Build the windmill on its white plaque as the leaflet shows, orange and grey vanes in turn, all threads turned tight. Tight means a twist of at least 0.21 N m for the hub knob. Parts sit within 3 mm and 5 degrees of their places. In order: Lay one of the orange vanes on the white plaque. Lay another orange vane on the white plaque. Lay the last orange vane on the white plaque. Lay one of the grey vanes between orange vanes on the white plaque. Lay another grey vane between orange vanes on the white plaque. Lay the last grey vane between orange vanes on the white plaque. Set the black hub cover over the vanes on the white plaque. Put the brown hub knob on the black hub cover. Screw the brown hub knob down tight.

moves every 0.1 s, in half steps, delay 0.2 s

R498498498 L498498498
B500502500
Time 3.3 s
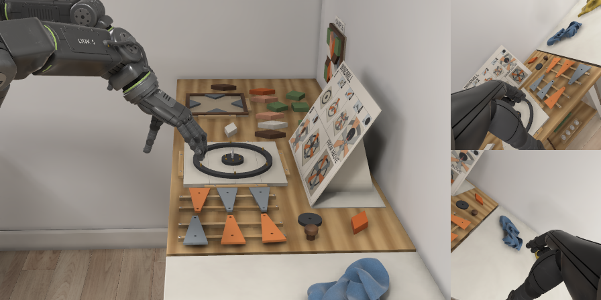C524 R481612515500600500599500489080t513490603i518589604m503590605r489590602l476588586e421553451 L445620625500600500401500511081t513510603i518411604m503410605r489410602l476412586e348578634

B501507500
B502515499
R498500502 B504523499
B505530499
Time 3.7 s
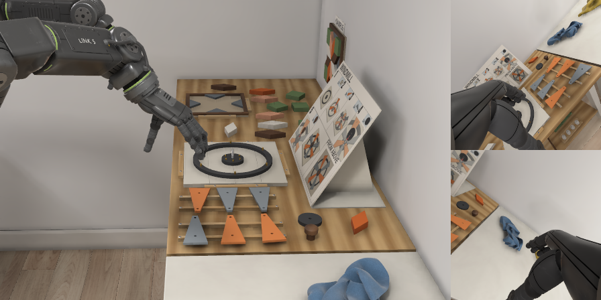C524 R482612517500600500599500489080t513490603i518589604m503590605r489590602l476588586e422553455 L446620627500600500401500511081t513510603i518411604m503410605r489410602l476412586e349578637

B506536498
B506542498
B507548498
B508552498
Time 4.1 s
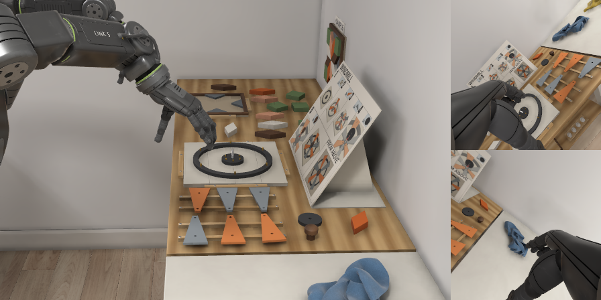C524 R486612532500600500599500489080t513490603i518589604m503590605r489590602l476588586e425553469 L451620642500600500401500511081t513510603i518411604m503410605r489410602l476412586e353578652

B509555497
B509558497
B509560497
B510561498
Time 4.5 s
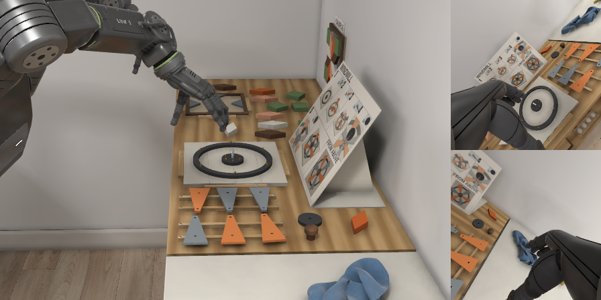C524 R492612551500600500599500488080t513490603i518589604m503590605r489590602l476588586e430553486 L457620662500600500401500512081t513510603i518411604m503410605r489410602l476412586e359578669

B510561498
B509560497
B509558497
B508555498
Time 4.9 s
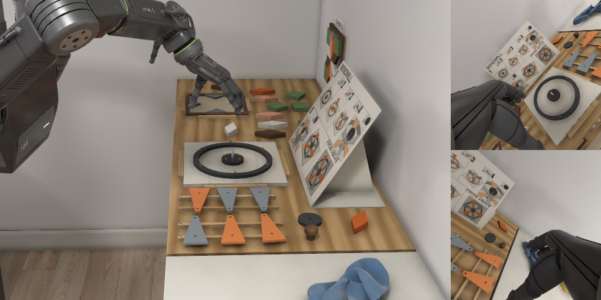C524 R500612579500600500599500487080t513490603i518589604m503590605r489590602l476588586e438553517 L466621691500600500401500513081t513510603i518411604m503410605r489410602l476412586e369578702

B508551498
B507546498
B506541498
B505535498
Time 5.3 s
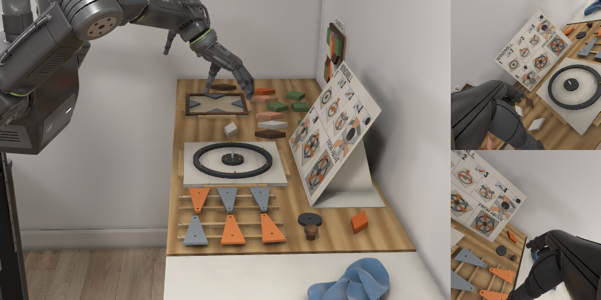C524 R506612600500600500599500486080t513490603i518589604m503590605r489590602l476588586e444553539 L473621712500600500401500513081t513510603i518411604m503410605r489410602l476412586e376578723

B505528499
B504521499
B502514499
hold
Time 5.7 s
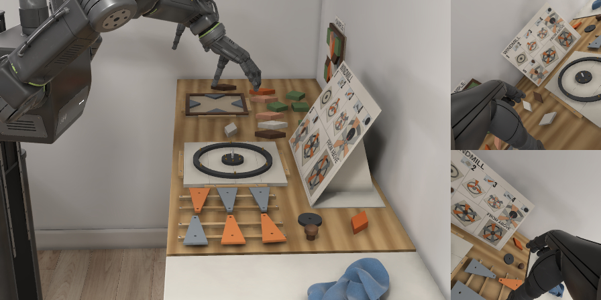C524 R510612612500600500599500486080t513490603i518589604m503590605r489590602l476588586e448553551 L477621724500600500401500514081t513510603i518411604m503410605r489410602l476412586e381578736

hold
hold
hold
hold
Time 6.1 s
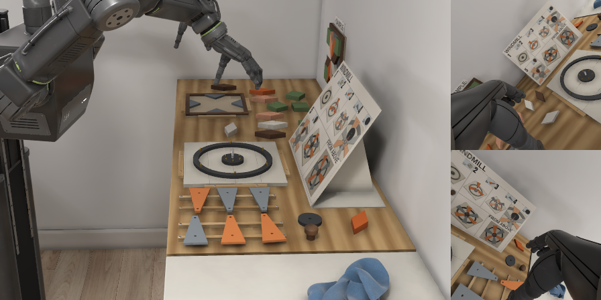C524 R510612613500600500599500486080t513490603i518589604m503590605r489590602l476588586e448553552 L478620725500600500401500514081t513510603i518411604m503410605r489410602l476412586e381578737

hold
hold
Li501500500r500513501l500504502
Li502500500m501500500r500537494l502524506
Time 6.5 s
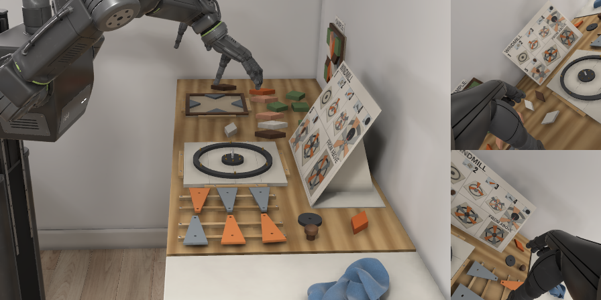C524 R510612614500600500599500486080t513490603i518589604m503590605r489590602l476588586e448553552 L478621725500600500401500514081t513510603i518411604m503410605r489410602l476412586e381578737

R497498497 Lm502500500r502553471l505549493
Lr502542456l506550470
Ll504530460
Lr501504482l501508473
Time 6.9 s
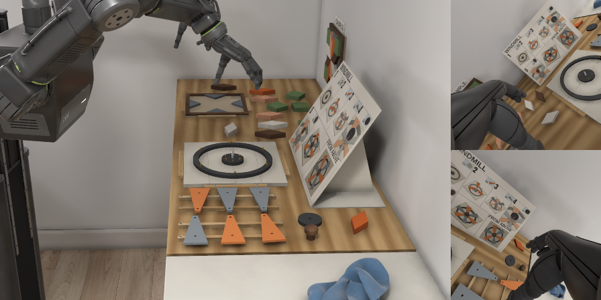C524 R510612613500600500599500486080t513490603i518589604m503590605r489590602l476588586e448553552 L478620725500600500401500514081t513510603i520411604m505410605r490457587l479450588e381578737

Ll500500490
L497498497t500499500i500504501m500502500r500500496l500499496
R493498485 L500504484t500493501i500510501m500507500
R486500466 L507512466t500489501i500514501m500512500
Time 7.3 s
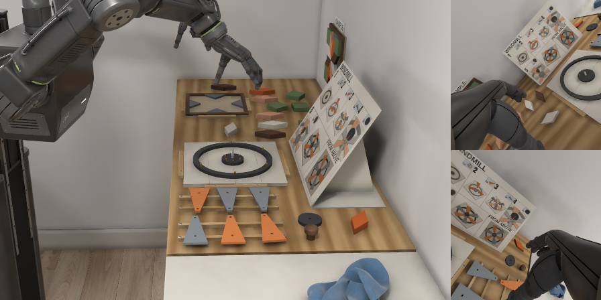C524 R510612613500600500599500486080t513490603i518589604m503590605r489590602l476588586e448553552 L478620725500600500401500514081t513510603i520412605m505411605r492467559l482468553e381578737

R478500437 L514524435500498500500t500485501i500512500m500512500
R470498410 L521536409500496500500t500487500i500510500m500512500
R461498390e452496406 L525544390t500495500i500504500m500505500
R459500380e443500400 L527548381500496498500t500495500i500503500m500505500
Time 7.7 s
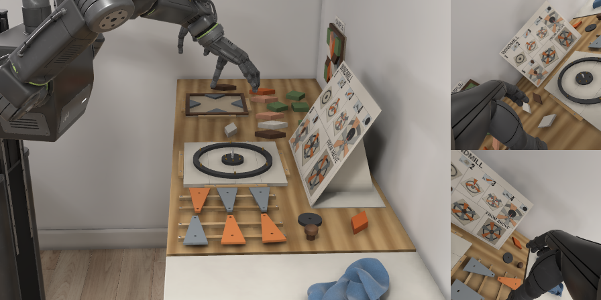C524 R508612607500600500599500486080t513490603i518589604m503590605r489590602l476588586e446553547 L480623718499600500401499513061t513498605i520426605m505423605r491467556l482467551e383577738

R456498379e436508397 L528550379500496498500t500495500m500501500l501500499
R456500379e432518396 L528552379500496498500t500485499i500506500m500506499r500499498l501500498
R456500377e428528397 L528552377498496498500t500499500i500501500m500501500r500499500l500501500
R456500379e425536402 L528550379498496498500m500501500
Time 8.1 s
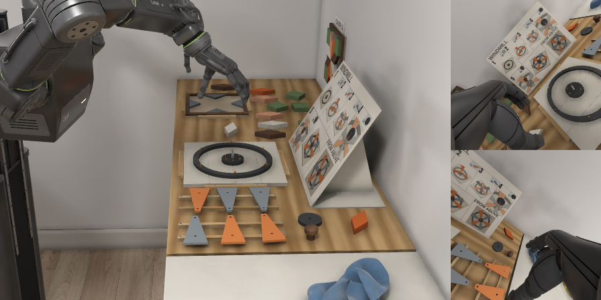C524 R501612586501600500599499486080t513490603i518589604m503590605r489590602l476588586e437553530 L485632698499600501401499511049t513491605i520430605m505428605r492467556l482467550e397577741

R463500398e435536420 L523540401498494498500l500500501
R471500426e451528445 L515528429e603642485
R478498448e465522465 L507518449e569570480
R482498457e471518472 L503516456e553518482
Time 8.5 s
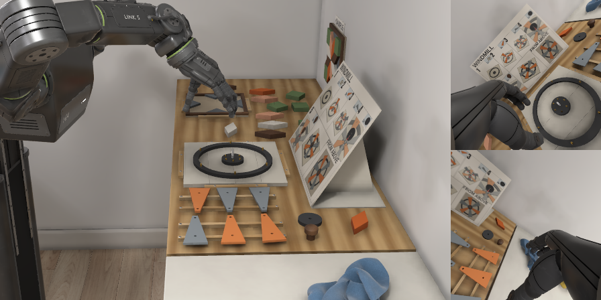C524 R494613565500600500599500486080t513490603i518589604m503590605r489590602l476588586e422559510 L490641677499600500400499508047t513490605i520431605m505430605r492466556l482467550e427606744

R483498459 L503514458e551494482
R485500458 L505516458e549484483
R481500443500500500500 L503522442500498500500e568474473
R472500422 L502534420
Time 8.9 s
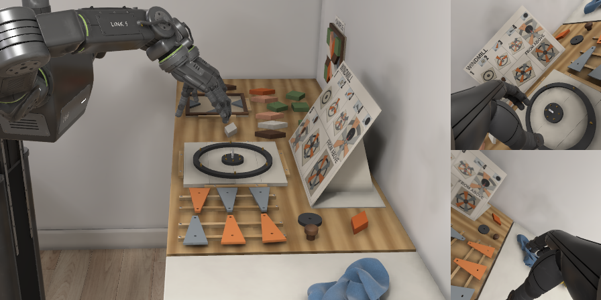C524 R491612558500600500599500486080t513490603i518589604m503590605r489590602l476588586e416563505 L491644670499600500400499507048t513491605i520431605m505430605r492466556l482467550e436608741

R467500407e440572444 L498542398500496500500e616446431
R466500405e441580448 L493548385500496500500e627430406
R471500416 L488548384502494498500e627420381
R476500438 L486550382e620434358
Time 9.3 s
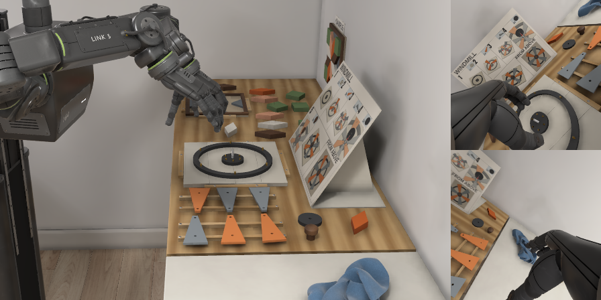C524 R487612544500600500599500486080t513490603i518589604m503590605r489590602l476588586e406574496 L492651653499600499400499505048t513491605i520431605m505430605r492466556l482467550e455600730

R483500461 L486552382502496500500e608450343
L485552378500496500500e592460332
L485554378498496500500e571466324
L486558380498496500500e550468319
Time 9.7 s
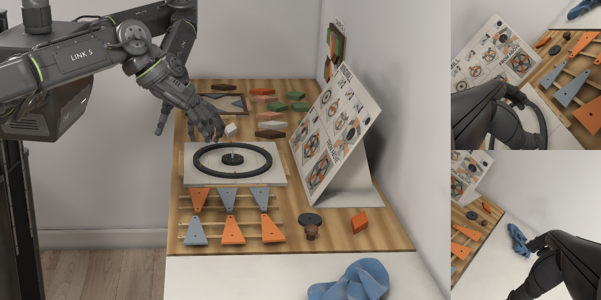C524 R484613535500600500599500486080t513490603i518589604m503590605r489590602l476588586e401581492 L490661632500600501400500502048t513491605i520431605m505430605r492466556l482467550e474590703

L489562394e529476329
L489570416500498500500e517494355
L492566444e510516399
L494556473e508530445
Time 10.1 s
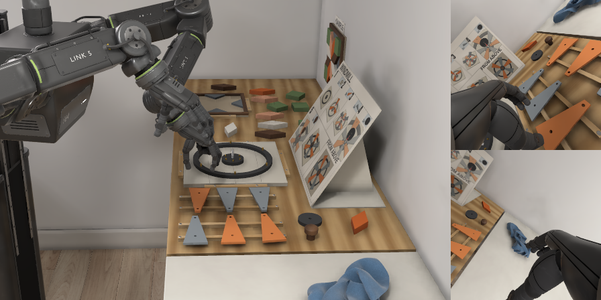C524 R484613534500600500599500486080t513490603i518589604m503590605r489590602l476588586e401581492 L488672613500600501400500500048t513491605i520431605m505430605r492466556l482467550e481586673

L496540493e505530476
L498522500
hold
hold
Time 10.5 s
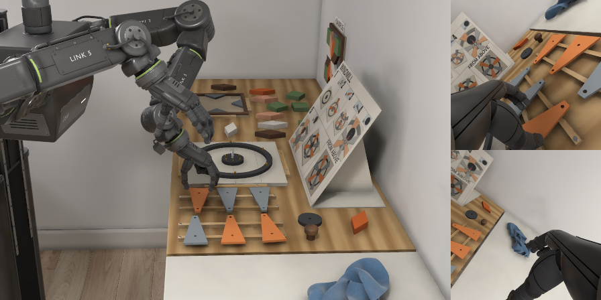C524 R484613535500600500599500486080t513490603i518589604m503590605r489590602l476588586e401581492 L488680609500600501400500500048t513491605i520431605m505430605r492466556l482467550e482590666

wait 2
R498498502
hold
R497496505 L497498505
hold
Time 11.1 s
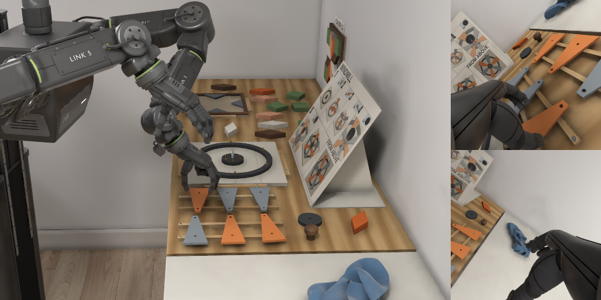C524 R484613534500600500599500486080t513490603i518589604m503590605r489590602l476588586e401581492 L488680609500600500400500500048t513491605i520431605m505430605r492466556l482467550e482590666

hold
hold
hold
L499510504
L499522506498498498500
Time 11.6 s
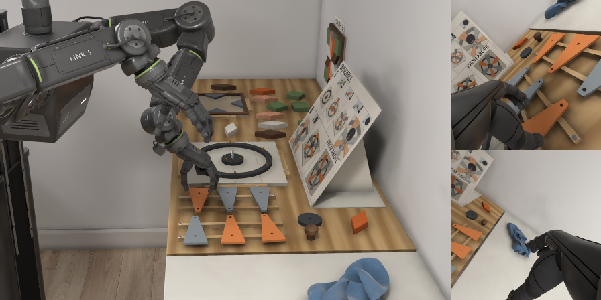C524 R484612535500600500599500486080t513490603i518589604m503590605r489590602l476588586e401581492 L488680609500600500400500500048t513491605i520431605m505430605r492466556l482467550e482590666

L499532506
L499534506t500497500i500503500m500503500
L499528504t500494500i500505500m500505500
L498522502
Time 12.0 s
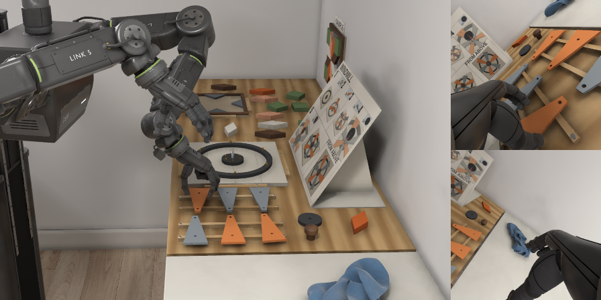C524 R484612535500600500599500486080t513490603i518589604m503590605r489590602l476588586e401581492 L488685610500600500400500499047t513490605i520431605m505430605r492466556l482467550e483594666

Lt500495500i500505500m500505500
Lt500496500i500505500m500505500
Lt500496500i500505500m500505500
L498500502t500499500i500505500m501500500
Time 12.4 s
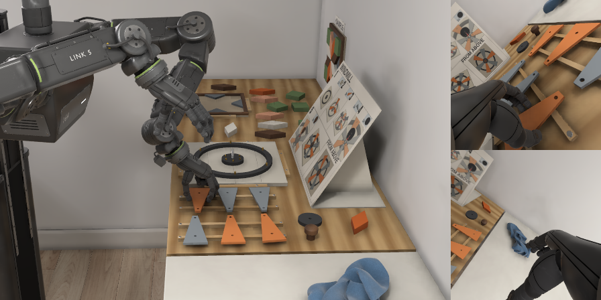C524 R484612535500600500599500486080t513490603i518589604m503590605r489590602l476588586e401581492 L488688610500600500400500499035t513484605i520438605m505436605r492466556l482467550e483597666

Lt500501500i500506500m500499500
Lt500496499i500502499m500502499r500500499
Lt500490498i500503499m499505499r500500498l500500498
Lt501484496i499504498m500507498
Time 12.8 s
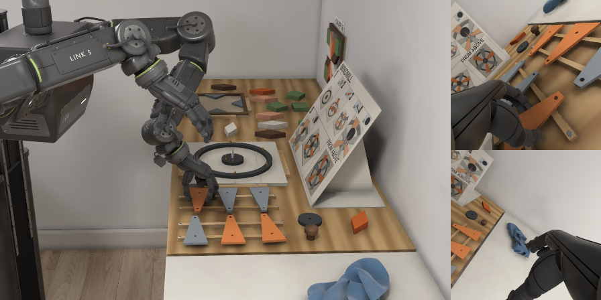C524 R484612535500600500599500486080t513490603i518589604m503590605r489590602l476588586e401581492 L488688610500600500400500499034t513486605i520441606m506437605r492466556l482467550e483597666

Lt501485497i499506499r500500497l501500498
L498496502m500507498l501500498
L498482502r500500498e498482498
L501462504500502500500i500507498r500500498l500500498e495466505
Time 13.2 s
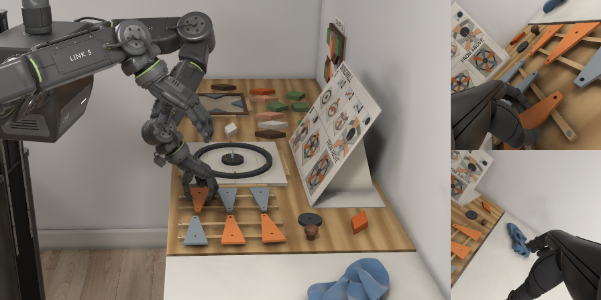C524 R484612535500600500599500486080t513490603i518589604m503590605r489590602l476588586e401581492 L488688610500600500400500499031t513482604i520441605m506438605r492466553l482467548e483597666

L509440521500508500500r500500498l500500498e491444535
L519426541500516500500e487432569
L534434570500528500500i499506499r500500498l500500498
L545454592500536500500e472470648
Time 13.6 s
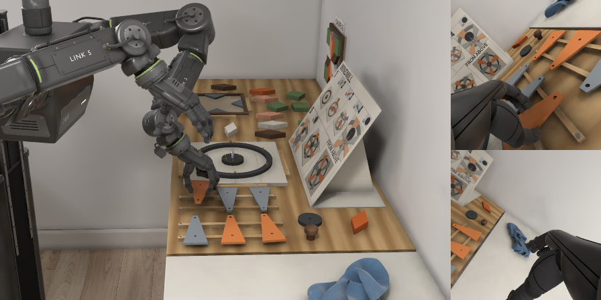C524 R484612535500600500599500486080t513490603i518589604m503590605r489590602l476588586e401581492 L489681612500600500400500502031t513483604i520441605m505438605r492466551l482467546e483592668

L553474607500542500500e458510679
L556484613500544500500r500499498l500499499e441536687
L558490614500546500500e425546677
L559494616500546498500e415546652
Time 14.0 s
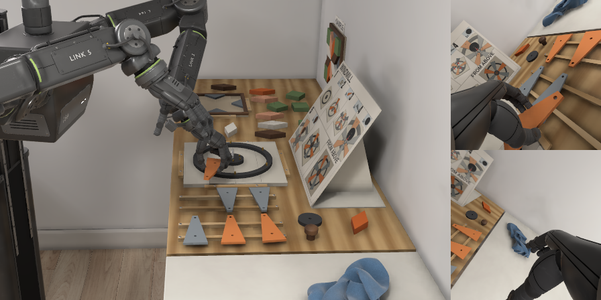C524 R484612535500600500599500486080t513490603i518589604m503590605r489590602l476588586e401581492 L497673627500600499403500524031t513483604i520441605m505438605r492466549l482467544e478585691

L559498616500546498500e413540626
L556500614502546498500e422532593
L558504614502546500500r500499499l500499499e434526570
L560506612502546498500e448526551
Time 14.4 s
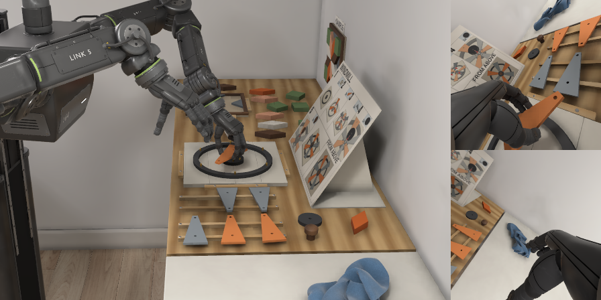C524 R484612535500600500599500486080t513490603i518589604m503590605r489590602l476588586e401581492 L508672650499600500415500553031t513483604i520441605m505438605r492465548l482466544e461594723

L560508612500544498500e463536535
L557512608500544498500e471548527
L548520594500540498500
L537526576499534496500
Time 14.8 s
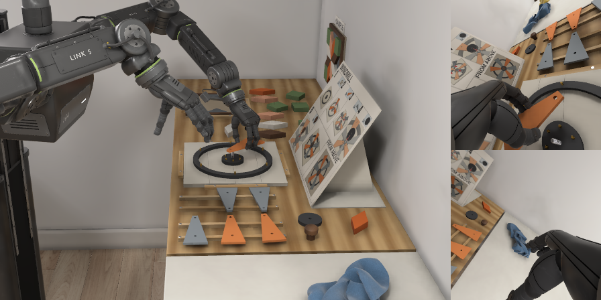C524 R484612535500600500599500486080t513490603i518589604m503590605r489590602l476588586e401581492 L519674670499600500432499573031t513483604i520441605m505438605r492464547l482465543e453600731

L523532546
L511532522500510498500
L501522506
hold
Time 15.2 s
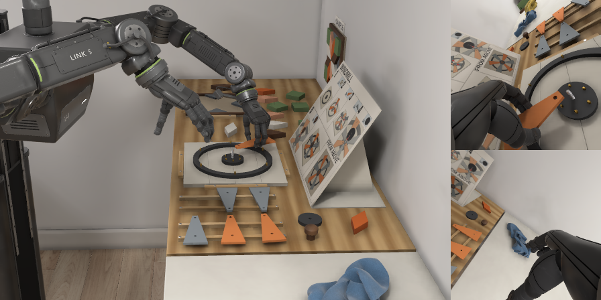C524 R484612535500600500599500486080t513490603i518589604m503590605r489590602l476588586e401581492 L525680680500600499444501583031t513483604i520441605m505438605r492464547l482465543e453606731

hold
hold
hold
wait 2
L498498498
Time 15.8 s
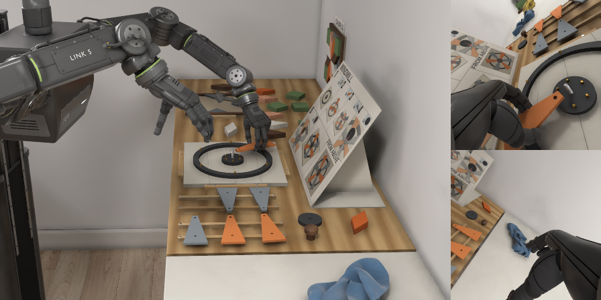C524 R484612535500600500599500486080t513490603i518589604m503590605r489590602l476588586e401581492 L525681680500600499444501583031t513483604i520441605m505438605r492464547l482465543e453607731

L499498496
L499498496500502500500
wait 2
Lt502487498
hold
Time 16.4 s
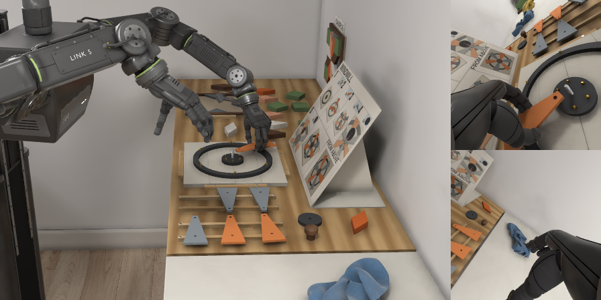C524 R484612535500600500599500486080t513490603i518589604m503590605r489590602l476588586e401581492 L525681679500600499445501583031t513483604i520441605m505438605r492464547l482465543e453607731

L498500500
L498504500498498498500
L498508500
L498510500
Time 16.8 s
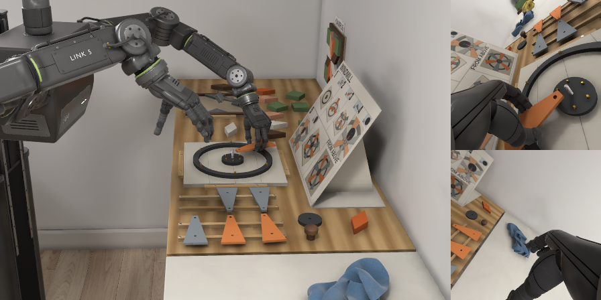C524 R484612535500600500599500486080t513490603i518589604m503590605r489590602l476588586e401581492 L525681679500600499445501583031t514483605i520441605m505438605r492464547l482465543e453607731

L498512500
L498512500
L498510500
L498510500
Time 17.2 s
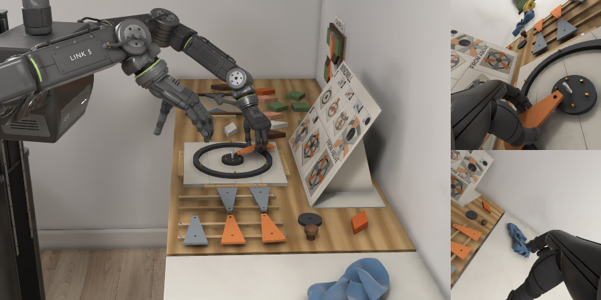C524 R484612535500600500599500486080t513490603i518589604m503590605r489590602l476588586e401581492 L525683679501600498444502583031t514483605i520441605m505438605r492464547l482465543e453608731

L498498500
hold
hold
hold
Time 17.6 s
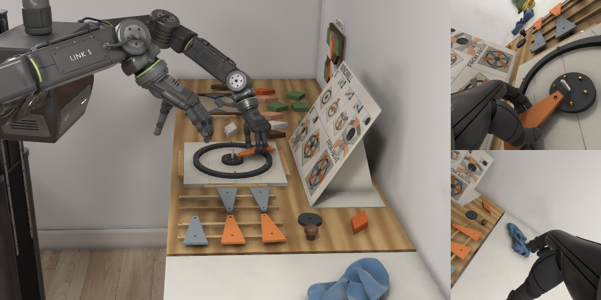C524 R484612535500600500599500486080t513490603i518589604m503590605r489590602l476588586e401581492 L525684679501600498444502583031t514483605i520441605m505438605r492464547l482465543e454608730

hold
Lt500487497
hold
L498494500
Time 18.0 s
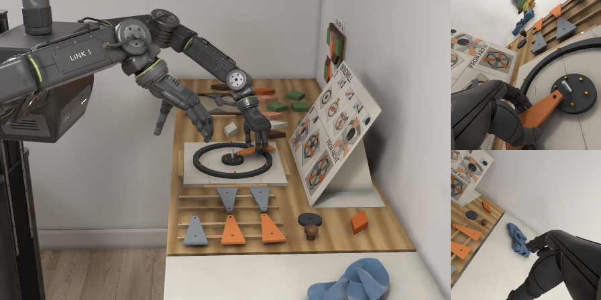C524 R484612535500600500599500486080t513490603i518589604m503590605r489590602l476588586e401581492 L525684679501600498444502583031t514482605i520441605m505438605r492464547l482465543e454608730

L498488500
L498484500
L498482500
hold
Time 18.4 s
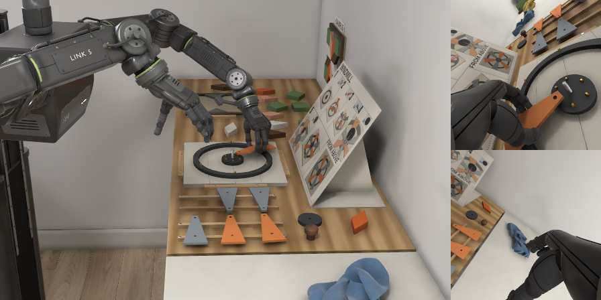C524 R484612535500600500599500486080t513490603i518589604m503590605r489590602l476588586e401581492 L525682679501600498444502583031t513483604i520441605m505438605r492464547l482465543e453608731

L498492498
hold
hold
hold
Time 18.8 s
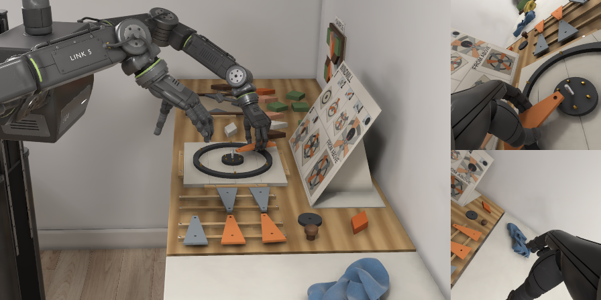C524 R484612535500600500599500486080t513490603i518589604m503590605r489590602l476588586e401581493 L525681679501600498444502583031t513483604i520441605m505438605r492464547l482465543e453607731

L498500500
L498504498500500502500
L498506498
L498510498
L498512500
L498512500
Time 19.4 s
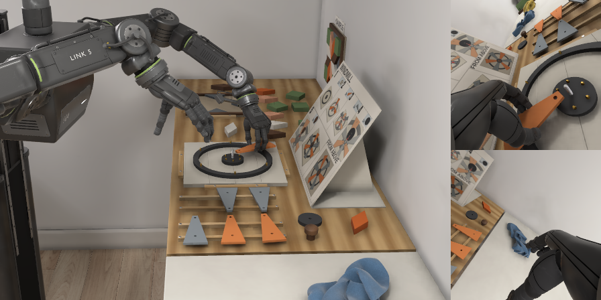C524 R484612535500600500599500486080t513490603i518589604m503590605r489590602l476588586e401581492 L525682679500600499444501583031t513483604i520441605m505438605r492464547l482465543e453608731

L498510500
L498510498
L498508498
hold
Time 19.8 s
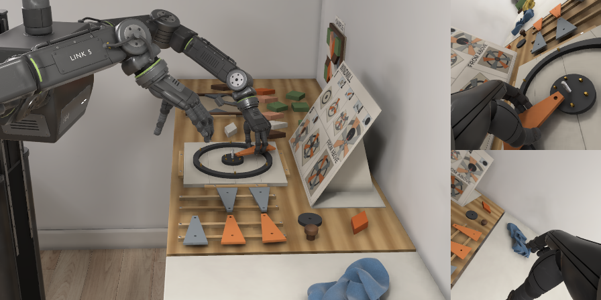C524 R484612535500600500599500486080t513490603i518589604m503590605r489590602l476588586e401581492 L525684679500600499444501583031t513483604i520441605m505438605r492464547l482465543e454609730

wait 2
Lt501492499i499504499m500505499
Lt500499500i500501500m500501500
Lt500501500i500499500m500499500
Lt500501500i500498500m500498500
Lt500502500i500498500m500498500
Lt500502500i500497500m500497500
L500498500t500507500i500492500m500493500r500500501l500501502
